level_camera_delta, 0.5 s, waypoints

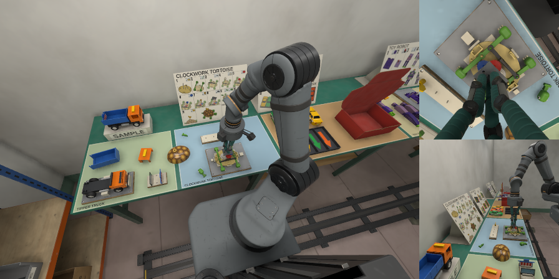R 91 683 429, 0 100 0, 25 0 -97, 8. Base. Head -13 54. Camera 768, 0 81 58, 100 0 0

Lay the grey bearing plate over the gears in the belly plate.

R500511500500500500492 B500500500
